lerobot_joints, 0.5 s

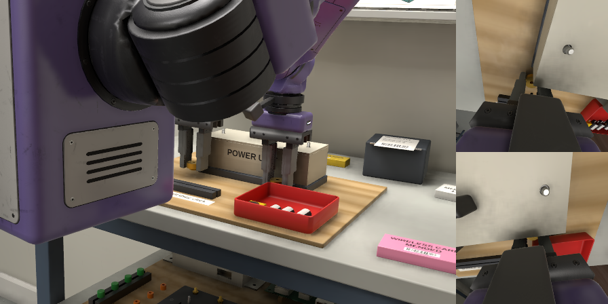R joints 125 10 41 93 -32 -64 63, 506 -62 34, 0 0 -100, 15 -99 0, 25. L joints 137 7 27 103 -21 -51 64, 487 116 35, 0 0 -100, 15 -99 0, 27. Torso joints 679. Base. Camera -258 -519 288, 78 58 -23, 61 -79 5
{"right_j1.pos": 124.7, "right_j2.pos": 10.2, "right_j3.pos": 41.4, "right_j4.pos": 93.1, "right_j5.pos": -32.3, "right_j6.pos": -63.8, "right_j7.pos": 63.0, "right_grip.pos": 27, "left_j1.pos": 136.7, "left_j2.pos": 7.0, "left_j3.pos": 26.5, "left_j4.pos": 102.7, "left_j5.pos": -20.6, "left_j6.pos": -51.4, "left_j7.pos": 63.6, "left_grip.pos": 28, "t1.pos": 679.3, "forward.pos": 0.0, "left.pos": 0.0, "turn_left.pos": 0.0}

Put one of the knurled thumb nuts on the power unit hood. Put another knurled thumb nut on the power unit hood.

{"right_j1.pos": 122.9, "right_j2.pos": 20.0, "right_j3.pos": 57.3, "right_j4.pos": 92.3, "right_j5.pos": -33.8, "right_j6.pos": -84.7, "right_j7.pos": 16.8, "right_grip.pos": 23, "left_j1.pos": 150.6, "left_j2.pos": -1.1, "left_j3.pos": 20.4, "left_j4.pos": 98.4, "left_j5.pos": 5.9, "left_j6.pos": -63.4, "left_j7.pos": 104.3, "left_grip.pos": 23, "t1.pos": 680.1, "forward.pos": 0.2, "left.pos": 0.0, "turn_left.pos": 0.0}
